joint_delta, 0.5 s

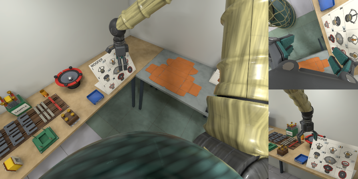R joints 133 25 34 108 -55 -53 146, 715 -142 352, 0 0 -100, 99 -10 0, 112. Torso joints 784. Base. Head -19 52. Camera 121 -25 846, 58 -20 -79, -33 -94 0

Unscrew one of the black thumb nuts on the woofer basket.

R499499500499500500500500 B533501548
